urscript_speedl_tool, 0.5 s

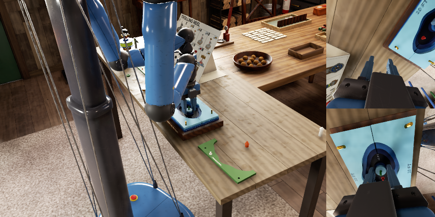R 51 769 1172, 0 100 0, -90 0 -44, 36. L 61 727 1367, 0 100 -1, -68 0 -73, 39. Base. Camera 830, -4 54 84, 100 8 0

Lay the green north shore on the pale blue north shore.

speedl(in_tool([0.000, -0.001, -0.050, 0.00, 0.00, 0.00]), a=5) # right
rq_move(157) # right
speedl(in_tool([0.000, 0.000, 0.000, 0.00, 0.00, 0.00]), a=5) # left
rq_move(149) # left
set_base([0.000, 0.000, 0.000])
